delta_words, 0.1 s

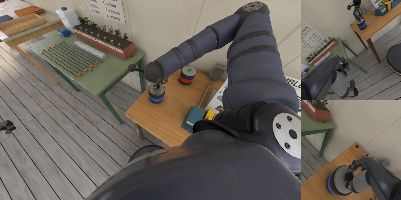R 37 444 370, 0 100 0, 36 0 93, 25, tips 15 25 125, 24 64 126, 6 66 125, -10 41 66, -21 39 60. L -508 366 67, 0 100 0, -57 0 -82, 21, tips 17 -22 106, 17 -73 107, 6 -43 74, -10 -40 66, -22 -39 59. Base. Camera 1407, 0 85 52, 100 0 0

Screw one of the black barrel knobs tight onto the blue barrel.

R down 3 tipaway 0 close 4t500502499i500496500m500497500r500500500l500500500 L right 0 open 1t499501500i500499500m500500500r500500500l500500500 B500500500
